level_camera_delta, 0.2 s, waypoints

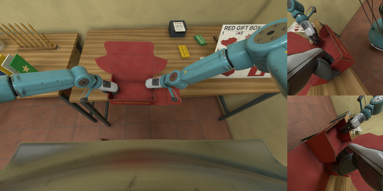R 50 592 375, 4 90 44, -99 0 10, 0, tips 11 41 123, 17 53 125, 3 52 124. L -184 591 331, -19 96 22, -98 -16 -15, 4, tips 14 -38 123, 20 -55 122, 4 -58 123. Base. Head -1 62. Camera 633, 0 88 47, 100 0 0

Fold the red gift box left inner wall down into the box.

R501505501499500500500t511529485i503483493m502487492 L498510500499499506496t505473487i500510496m500507498 B500500500 E501500
